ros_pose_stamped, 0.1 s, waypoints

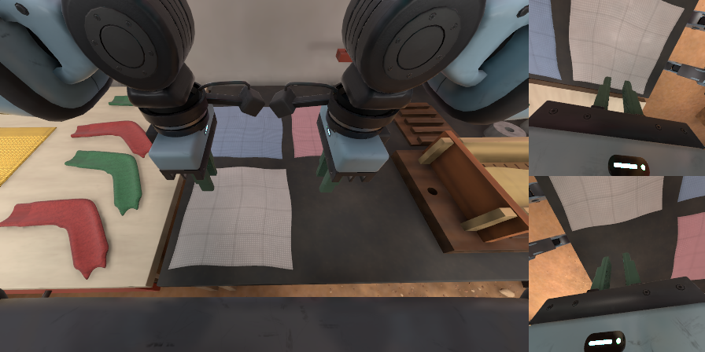R 404 -104 148, 1 -1 -100, 100 0 1, 22. L 407 98 146, 0 0 -100, -100 0 0, 22. Base. Head 0 55. Camera 228 1 407, 57 0 -82, 0 -100 0
right_pose: {position: {x: 0.4038, y: -0.1042, z: 0.1482}, orientation: {x: 0.706, y: 0.708, z: 0.000, w: 0.004}}
right_gripper: {position: 0.0223}
left_pose: {position: {x: 0.4071, y: 0.0978, z: 0.1464}, orientation: {x: 0.706, y: -0.708, z: 0.000, w: 0.003}}
left_gripper: {position: 0.0218}
base: {forward: 0.0000, left: 0.0000, turn_left: 0.000}
head: {pan: -0.001, tilt: 0.959}

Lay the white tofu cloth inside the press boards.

right_pose: {position: {x: 0.4037, y: -0.1049, z: 0.1479}, orientation: {x: 0.707, y: 0.708, z: -0.002, w: 0.002}}
left_pose: {position: {x: 0.4071, y: 0.0971, z: 0.1465}, orientation: {x: 0.707, y: -0.708, z: 0.002, w: 0.001}}
base: {forward: 0.0000, left: 0.0115, turn_left: 0.000}
head: {pan: -0.012, tilt: 0.956}
